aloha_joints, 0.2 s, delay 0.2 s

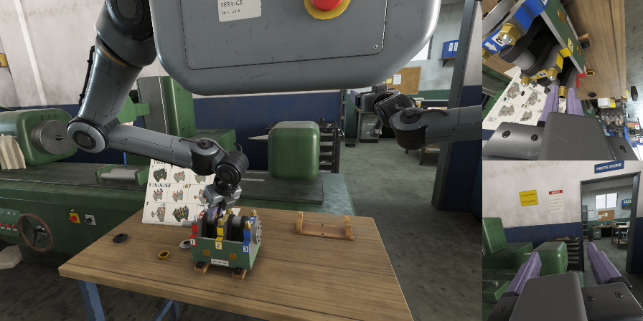R joints 20 54 -64 125 55 -19 23, 535 -207 1333, 97 16 19, 15 -98 10, 80. L joints 14 51 -79 125 -15 -100 -36, 249 245 1007, 35 44 -83, -77 63 1, 16. Torso joints 677. Base. Camera -401 -48 1370, 92 28 -28, 28 -96 -5
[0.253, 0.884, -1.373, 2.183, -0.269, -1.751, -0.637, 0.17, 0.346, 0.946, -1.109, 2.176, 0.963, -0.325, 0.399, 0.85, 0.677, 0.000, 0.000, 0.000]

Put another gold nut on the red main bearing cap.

[0.089, 1.014, -1.140, 2.178, -0.094, -1.654, -0.803, 0.00, 0.346, 0.945, -1.109, 2.176, 0.964, -0.326, 0.399, 0.85, 0.677, 0.000, 0.000, 0.000]
